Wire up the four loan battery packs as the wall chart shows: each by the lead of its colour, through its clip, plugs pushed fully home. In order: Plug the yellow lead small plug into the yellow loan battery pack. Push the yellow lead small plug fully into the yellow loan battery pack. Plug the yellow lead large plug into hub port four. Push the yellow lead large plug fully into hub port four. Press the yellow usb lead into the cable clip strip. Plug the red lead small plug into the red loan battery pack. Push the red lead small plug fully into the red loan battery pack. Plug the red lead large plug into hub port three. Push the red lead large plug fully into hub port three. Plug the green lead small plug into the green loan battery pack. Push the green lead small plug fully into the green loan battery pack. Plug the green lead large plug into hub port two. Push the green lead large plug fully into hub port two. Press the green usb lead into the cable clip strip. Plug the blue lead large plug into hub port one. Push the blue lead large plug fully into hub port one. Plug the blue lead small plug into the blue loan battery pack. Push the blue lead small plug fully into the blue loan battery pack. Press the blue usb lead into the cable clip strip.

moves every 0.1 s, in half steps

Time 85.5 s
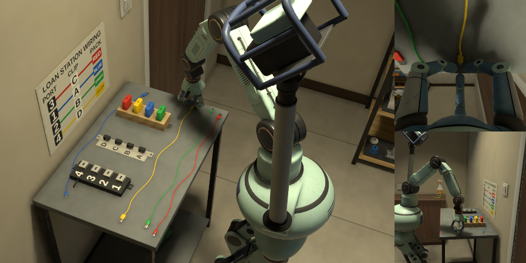C545 R514854645506599514439493579016t500484633i514509633m486508632e534722591

R498518493
R501514498
R500510500
hold
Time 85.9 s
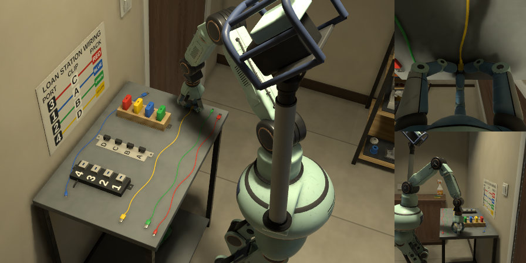C545 R514857644506599514439493579016t500484633i514509633m486508632e533724592

hold
hold
R500504500
R500506500
hold
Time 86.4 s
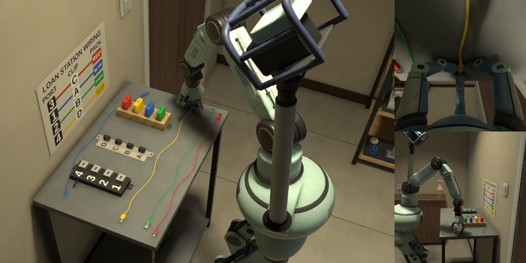C545 R514858644506599514439493579016t500484632i513508632m486508632e533724593

Rt500499500
Ri501499500
hold
Rt500504500i496497500m504498500
R500502500t500502499i498499499m502499499
Rt500503499i497498498m503498498
Ri497498498m503498498
hold
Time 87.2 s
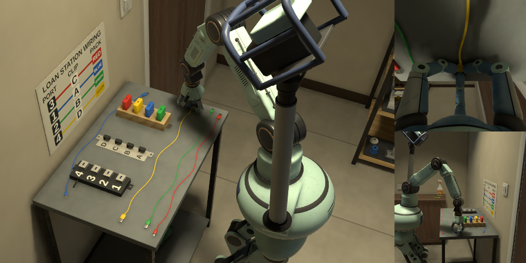C545 R514858644506599514439493579012t500486632i512507632m488507632e533725593

hold
hold
Rt500501499i499499499m501499499
Rt500499500i501500500m499500500
R500504500i501501500m499501500
hold
R500504500
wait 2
R499498502t500498501
R500494500i501500501
R498492499
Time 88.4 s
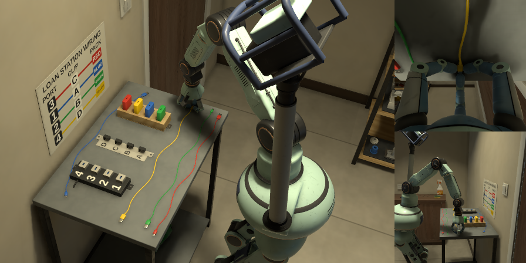C545 R514857644506599514439493579015t500484632i513508632m487508632e533724592

R499492497m499500500
R499498496
R499504496
R499506497
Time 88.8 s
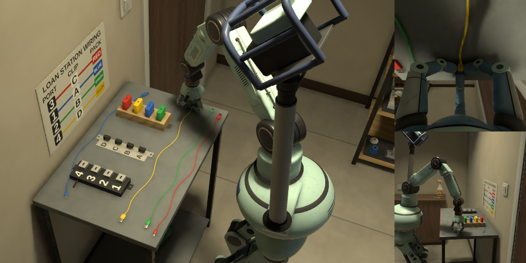C545 R513857643506599514439493579015t500484632i513508632m487508632e533724592

R500508500
R500508500
R500506500i501500501
Rm500501501
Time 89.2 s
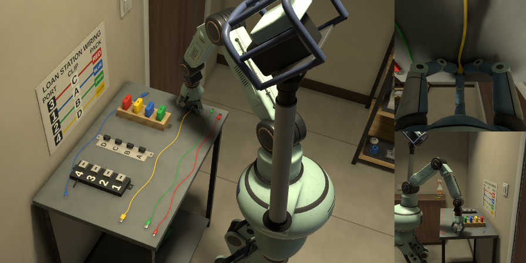C545 R513858643506599514439493579015t500484632i513508632m486508632e532724592

Rt500500501
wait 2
Rt500504501i497498501m504498501
hold
Rt500502500i499499500m502499500
R500506500t500501498i498499498m503499498
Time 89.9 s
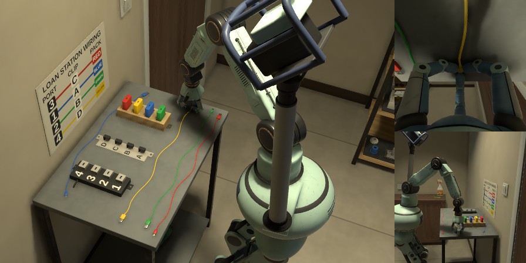C545 R513857643506599514439493579012t500486633i512507633m487507633e532724592

Ri497498497m503498497
Rt500503499i496498498m505498498
Rt500503499m504498499
Ri497498499m502499500
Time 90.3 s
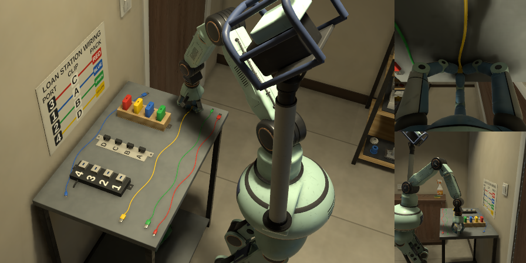C545 R513858643506599514439493579010t500487632i511507632m489506631e532724592

hold
hold
R500478500
R497452497
R488434479496500501500t500501499i498497499
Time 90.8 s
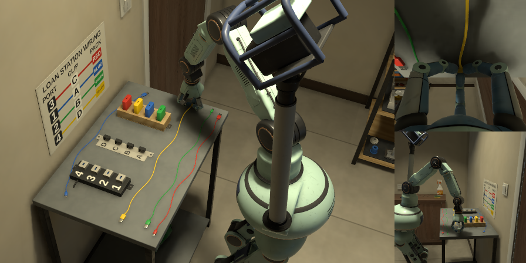C545 R513853643506599514439493579010t500487632i511507632m490506631e534721590

R479430457490500503500
R467432437487500506500
R458434421485500507500t500502499i498497498
R454436414483500507500m501500499
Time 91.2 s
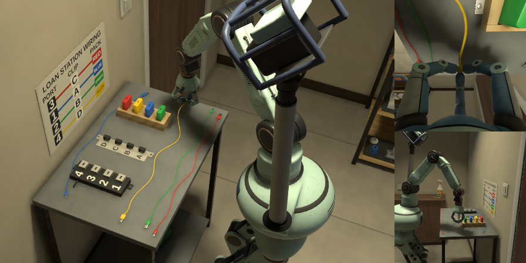C545 R506838630502600506439497579010t500486632i511507632m490506631e536710579

R453440411481498506500
R451440412481498506500
R445442417481498506500
R427452436483500507500
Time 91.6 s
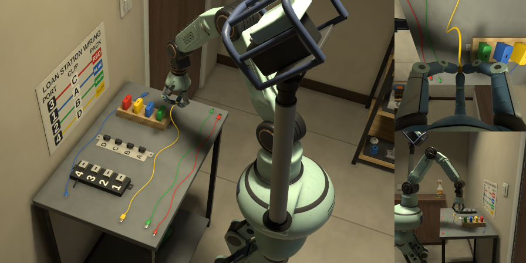C545 R495825611498600494438504579010t500486632i511507632m490506631e538703568

R408466461487500506500
R393484491
R388502515496500501500
R393520527
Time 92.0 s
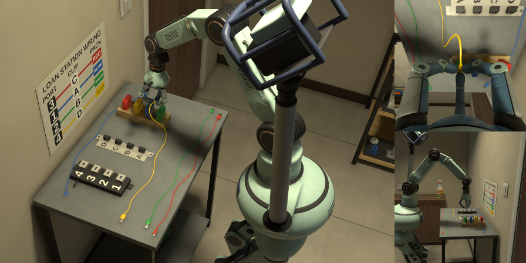C545 R474821608496599488438507578010t500486632i511507632m490506631e529709569

R406532530
R441532523
R472528513
R490528509
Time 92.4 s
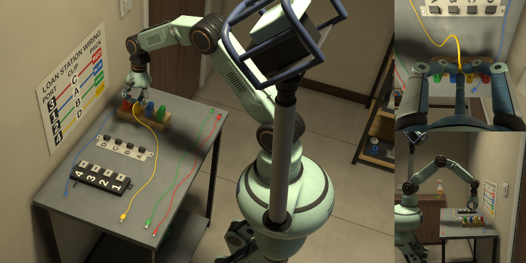C545 R460827613496599487438508578010t500486632i511507632m490506631e520720575

R495530509
R497530509
R497526508
R499518504
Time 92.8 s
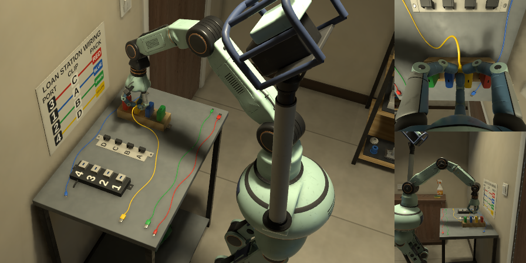C545 R459833614496599487438508578010t500486632i511507632m490506631e518724577

R499508502
hold
hold
hold
R492502506
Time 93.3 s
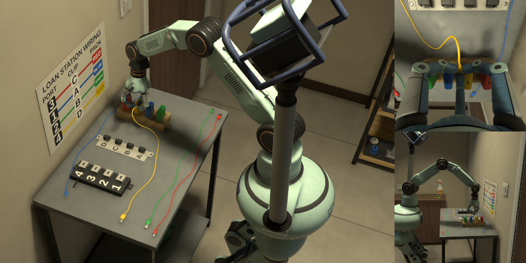C545 R459834615496599487438507578010t500486632i511507632m490506631e517725577

R481506510i499497498m500499500
R481514512
R483518511
R492516506
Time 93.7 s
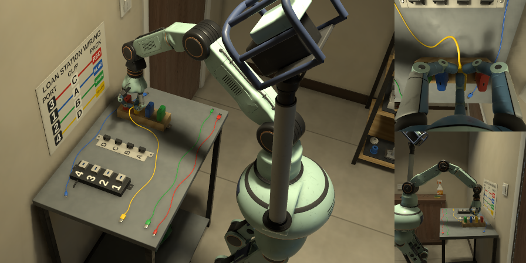C545 R455836617496599487438508578010t500486632i512506632m490505631e515730579

R497510501
R500506500
hold
hold
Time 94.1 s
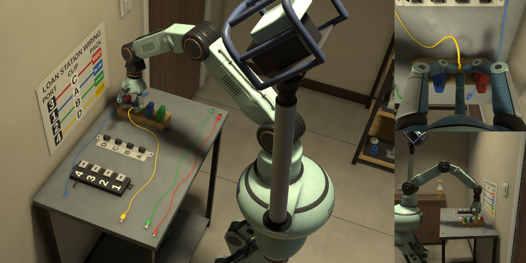C545 R455838617496599487438507578010t500486632i512506632m490505630e514730579

R504504508
R506502513
R506500513502500501500
R505496510504500499500i497499499m498502502
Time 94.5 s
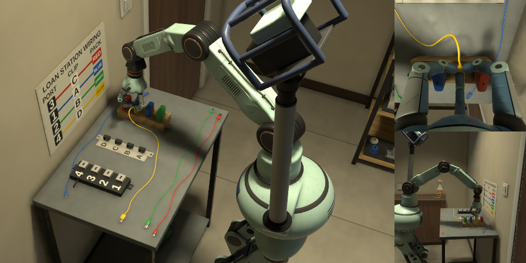C545 R455837619495599488438507578009t500486632i513506632m492504629e515730580

R503496510505500498500
R502494507505500498500m499501501
R504494508507500498500
R503492510508500496500
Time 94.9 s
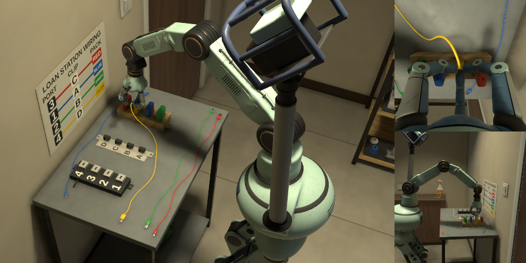C545 R456836621497600492438504579010t500486632i512507632m490506631e515729579

R505494510508500496500
R504498512508500496500
R504500512508500496500
R503502510508500496500
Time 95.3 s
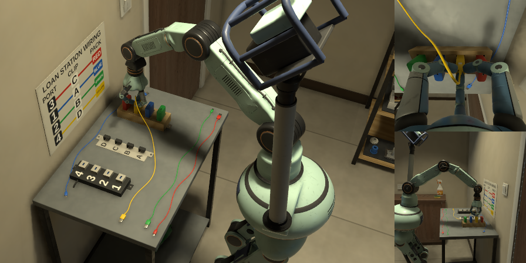C545 R457836623500600498438501579011t500486633i512507633m490506631e515729578

hold
hold
R502500501
hold
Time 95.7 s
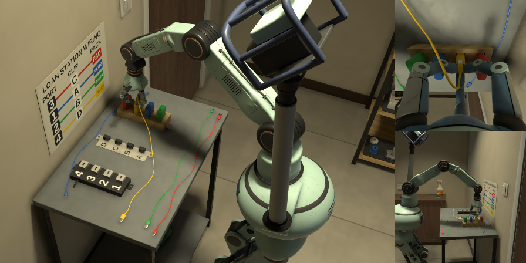C545 R457836624501600500438500579011t500486633i512507633m490506631e515729578

hold
hold
hold
R498496499t500503498i495496496m503499498
R499490497t500504497i493495495m504498497
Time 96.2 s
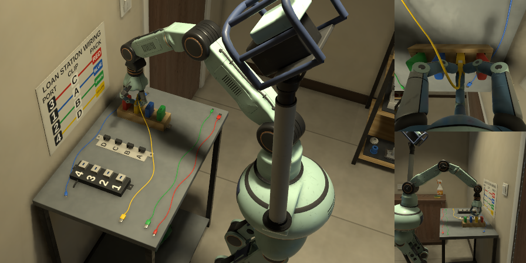C545 R457835624501600500438500579010t500486633i512507633m490506631e515729578

R499488497
R500488500502494501500t500505498i494494495
R499490504506466500500t500505498m501499500
R500492506511434498500
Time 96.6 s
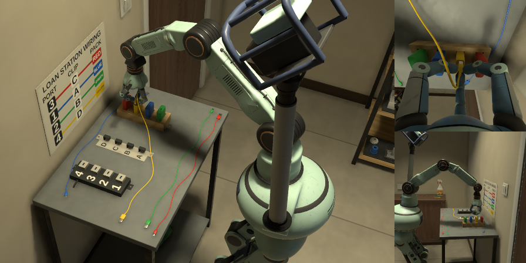C545 R457833624500600502430499572007t500487633i510508632m494504629e515727577

R499494510515410499500t500505497i495492495m501499500
R498496512516396502500t500506496i494491493m502499498
R499498510517392506500t500507495i492490492m503498497
R499498510516392510500t500508495i491490491m504498497
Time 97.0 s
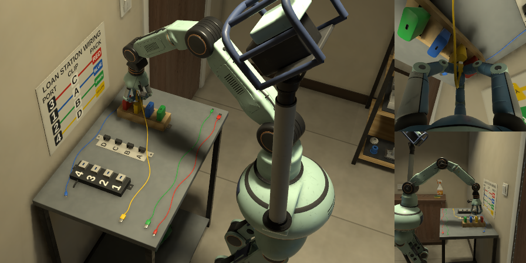C545 R456832626493599513400493506006t500487632i510509632m495503628e517723575

R499498508514394514500t500509494i490489490m505497497
R502500507512402515500t500511493i488490490m506496496
R501500504509420512500
R499498502504444508500
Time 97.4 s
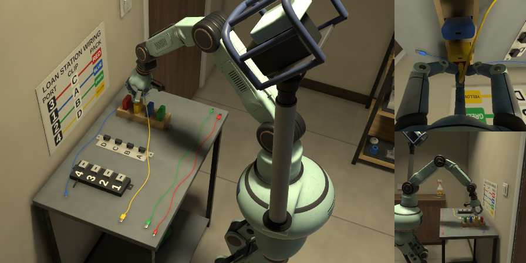C545 R456832628477597511419487443004t500487632i508510632m496502627e522719576

R500500500501464504500
R500500500499478502500t500511493i492489492m506497496
R500500500499482502500
R500500500499482502500t500500501i501494502m499501505
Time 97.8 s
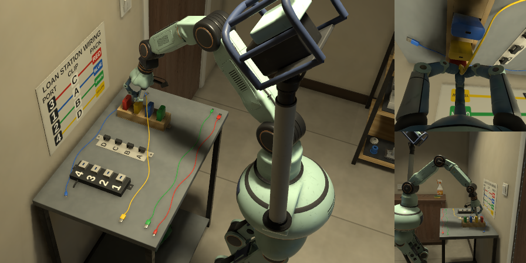C545 R456832628472596505437486424001t500489632i504509630m496501627e523719577

R500500500500486500500
R500500500500490500500i500494502m500501505
Rt500502499i500497499m499502502
Rt500507496i494495494m505498496
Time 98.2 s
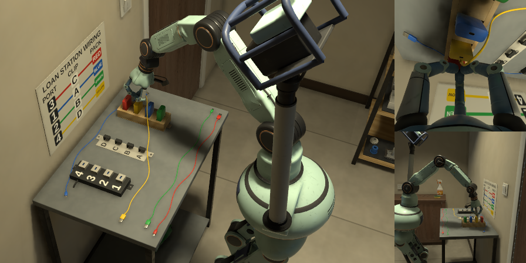C545 R456832628471596503444486419002t500488634i508505634m495502633e523720578

Rt500511493i488493490m511495491
Rt500511492i486492488m513494489
hold
Rt500509494i487493490
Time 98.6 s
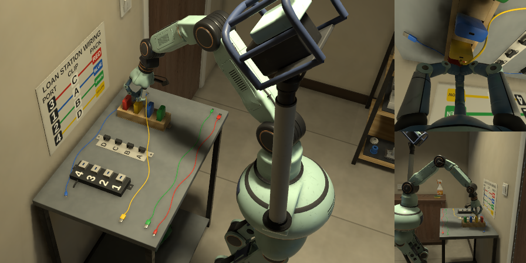C545 R456832628471596503443486419000t500491632i506503632m495502631e523720578

Rt500508495i489494492m511495492
Rt500503498i495497496m505498496
Rt500500499i499499499m502499499
hold
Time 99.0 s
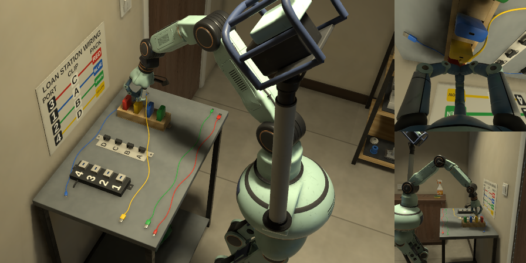C545 R456832628471596503443486419000t500491632i507503632m495502632e523720578

Rm502499499
hold
hold
hold
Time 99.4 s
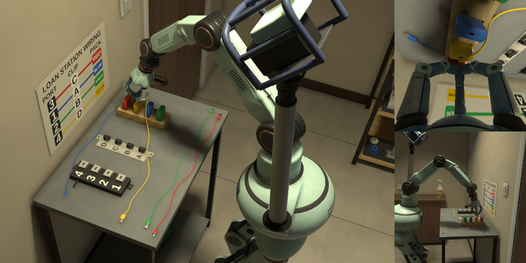C545 R456832628471596503443486419000t500490632i507504633m495502632e523720578

hold
hold
hold
hold
